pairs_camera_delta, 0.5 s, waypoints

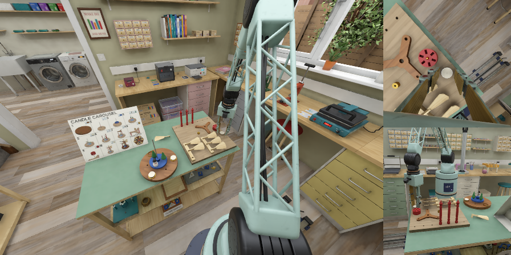R 253 28 1045, 0 76 65, 91 27 -32, 52. Base. Camera 758, 0 -76 -65

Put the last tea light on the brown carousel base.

position x=+0 y=+4 z=+3 rotation rx=+0.6 ry=+0.0 rz=+0.0 grip=-24 | base forward=+0 left=+0 turn_left=+0.0
